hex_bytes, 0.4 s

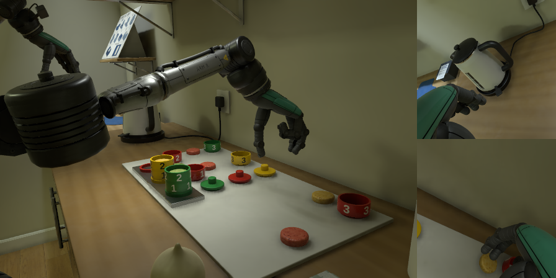R 141 188 645, 0 100 0, 96 0 28, 60, tips 15 9 124, 24 85 125, 7 84 125, -10 40 66, -21 39 59. L -445 33 965, 0 100 0, -51 0 -86, 96, tips 15 12 123, 21 -106 124, 4 -106 125, -13 -107 122, -28 -104 102. Base. Camera 305, -1 24 97, 100 4 0

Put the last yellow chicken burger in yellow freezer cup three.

5FDB0D98481A7FA7FC5E0800800800800800800800800800800800800800800800800800800800800800000800800800800800800800800800800800800800800800800800800
